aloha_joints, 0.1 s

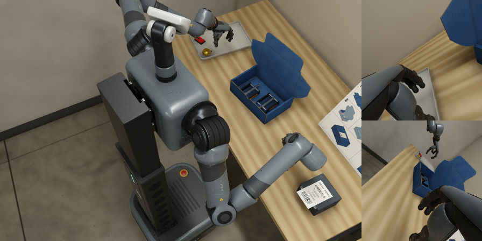R joints -17 29 20 131 73 -91 -60, 392 -321 951, 16 3 -99, 36 93 9, 50, tips 17 14 124, 27 80 125, 6 80 125, -16 80 121. L joints 43 88 -76 114 35 -34 71, 559 341 921, 0 -1 -100, -100 0 0, 59, tips 17 -9 124, 27 -84 125, 6 -85 124, -13 -40 67. Torso joints 727. Base. Camera -283 -660 2219, 27 47 -84, 83 -55 -5
[0.749, 1.533, -1.319, 1.987, 0.616, -0.601, 1.235, 0.62, 0.017, -0.009, 0.124, 0.027, -0.084, 0.125, 0.006, -0.085, 0.124, -0.013, -0.040, 0.067, -0.302, 0.512, 0.346, 2.293, 1.276, -1.590, -1.045, 0.52, 0.017, 0.014, 0.124, 0.027, 0.080, 0.125, 0.006, 0.080, 0.125, -0.016, 0.080, 0.121, 0.727, 0.000, 0.000, 0.000]

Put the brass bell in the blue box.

[0.719, 1.554, -1.319, 2.003, 0.549, -0.680, 1.418, 0.62, 0.017, -0.009, 0.124, 0.027, -0.084, 0.125, 0.006, -0.085, 0.124, -0.013, -0.039, 0.067, -0.301, 0.513, 0.348, 2.294, 1.278, -1.592, -1.042, 0.53, 0.017, 0.013, 0.124, 0.027, 0.080, 0.125, 0.006, 0.080, 0.125, -0.016, 0.080, 0.121, 0.725, 0.000, 0.000, 0.000]
